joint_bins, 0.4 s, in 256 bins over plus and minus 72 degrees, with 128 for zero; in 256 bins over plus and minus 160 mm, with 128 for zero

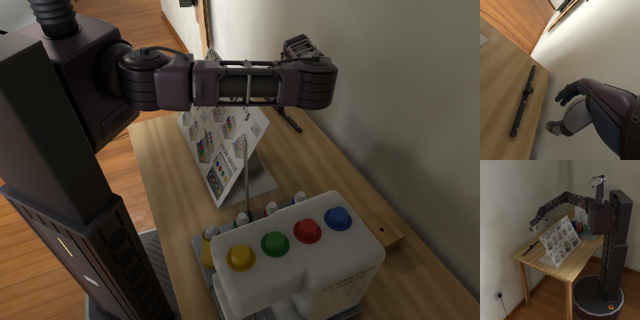R joints 82 65 -96 95 -114 41 -172, 557 -302 167, 11 -21 -97, 88 48 0, 38, tips 12 14 104, 20 64 105, 5 65 105, -8 34 55, -18 33 50. Torso joints 640. Base. Camera -330 -570 769, 61 33 -72, 45 -89 -2

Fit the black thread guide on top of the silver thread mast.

135 110 114 120 113 124 142 119 128 128 128 128 128 128 128 128 128 128 128 128 128 128 128 126 128 128 128
